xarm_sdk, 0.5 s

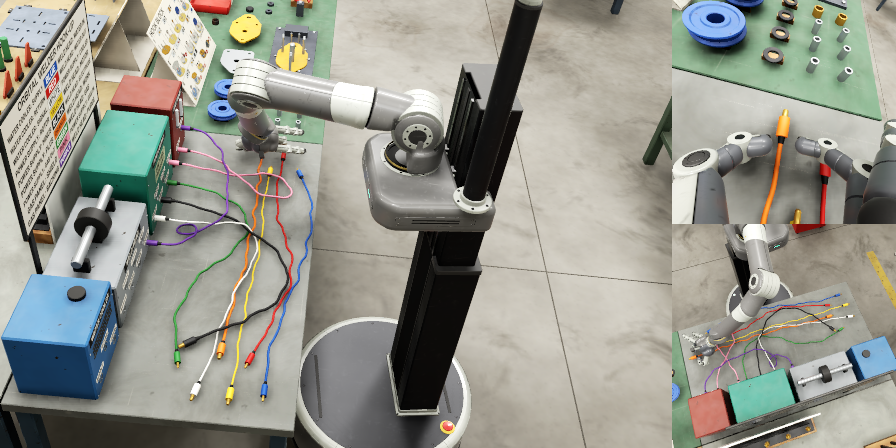R 399 -525 29, -10 -66 -75, -99 -2 14, 27, tips 0 -26 158, 30 125 157, 0 24 160, -30 125 157. Base. Camera 465 1417 1490, -13 -73 -67, -99 8 9
arm.set_servo_cartesian([399.1, -525.2, 29.5, 169.3, -40.4, -82.1])
arm.set_gripper_position(149)
arm.move_thumb(0.0, -26.3, 157.6)
arm.move_index(30.3, 124.7, 157.0)
arm.move_middle(0.0, 23.8, 160.0)
arm.move_ring(-30.3, 124.6, 156.9)
base.move(0.0, 0.0, 0.0)

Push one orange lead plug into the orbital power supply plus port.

arm.set_servo_cartesian([396.7, -537.9, 7.2, 169.2, -40.4, -82.1])
arm.set_gripper_position(71)
arm.move_thumb(0.0, -20.7, 157.9)
arm.move_index(30.3, 124.9, 157.2)
arm.move_middle(0.0, 14.5, 160.0)
arm.move_ring(-30.3, 124.3, 156.8)
